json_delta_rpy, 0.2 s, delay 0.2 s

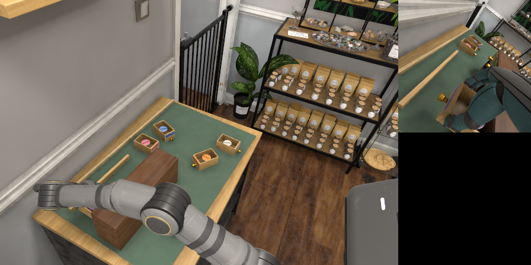R 614 -30 135, 20 -1 -98, -9 -100 0, 53, tips 13 6 105, 18 71 105, 4 72 106. Base. Camera 96 312 939, 29 -68 -68, -89 -45 7

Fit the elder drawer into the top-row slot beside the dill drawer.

{"arm": {"position": {"x": -7.2, "y": 0.8, "z": -0.5}, "grip": 0.47}}
